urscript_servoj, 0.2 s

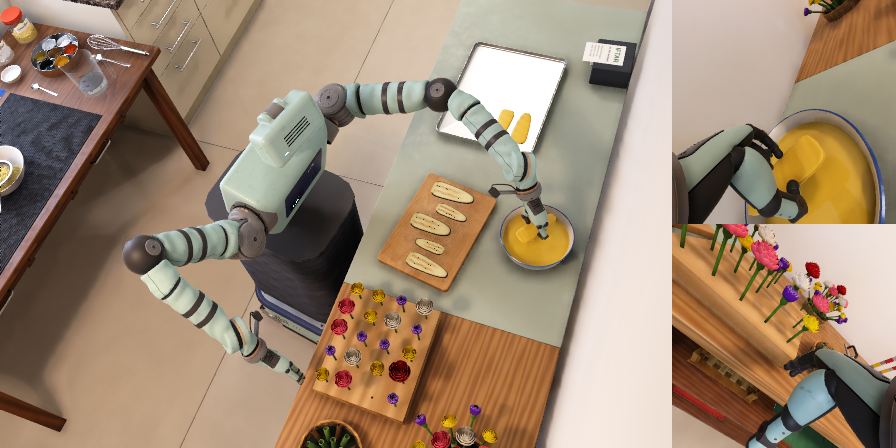R joints 43 147 -68 137 -58 10 172, 339 -452 57, -5 1 -100, 100 0 -5, 81, tips 13 -10 103, 18 89 104, 3 90 105. L joints 108 51 -99 57 128 -50 8, 733 189 65, 0 0 -100, -87 48 0, 21, tips 14 -16 91, 14 -62 91, 5 -38 54. Torso joints 152. Base. Camera 962 -657 1672, -39 33 -86, 84 51 -18
servoj([0.7566, 2.5673, -1.1852, 2.3841, -1.0171, 0.1737, 3.0033]) # right
rq_move(0) # right
set_thumb([0.013, -0.010, 0.103]) # right
set_index([0.018, 0.089, 0.104]) # right
set_middle([0.003, 0.090, 0.105]) # right
servoj([1.8910, 0.8858, -1.7250, 0.9961, 2.2303, -0.8651, 0.1364]) # left
rq_move(188) # left
set_thumb([0.014, -0.016, 0.091]) # left
set_index([0.014, -0.062, 0.091]) # left
set_middle([0.005, -0.038, 0.054]) # left
set_torso([0.152])
set_base([0.000, 0.000, 0.0000])

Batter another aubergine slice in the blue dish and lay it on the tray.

servoj([0.7607, 2.5703, -1.1862, 2.3857, -1.0165, 0.1767, 3.0018]) # right
servoj([1.9534, 1.0428, -1.8025, 1.2068, 2.1563, -0.8150, 0.2627]) # left
rq_move(235) # left
set_thumb([0.014, -0.020, 0.090]) # left
set_index([0.015, -0.058, 0.090]) # left
set_base([0.000, 0.000, -0.0002])
